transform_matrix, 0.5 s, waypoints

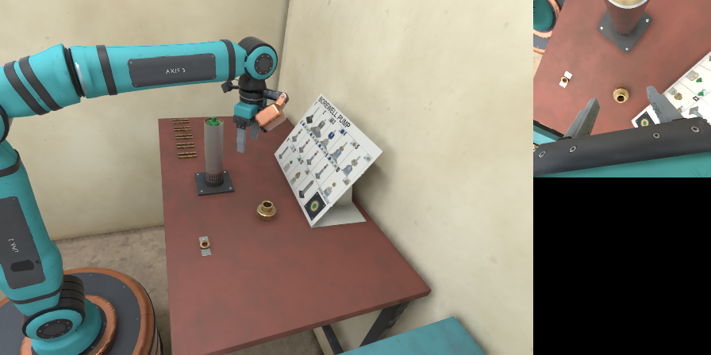R 577 247 224, -1 0 -100, 41 91 0, 77. Camera 559 -475 624, 9 81 -58, 99 -4 11
matrix: -0.913 0.409 -0.011 0.577 0.409 0.913 0.003 0.247 0.011 -0.002 -1.000 0.224; gripper: 0.077

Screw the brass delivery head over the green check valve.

matrix: -0.963 -0.271 -0.003 0.648 -0.271 0.963 -0.004 0.187 0.004 -0.003 -1.000 0.084; gripper: 0.080
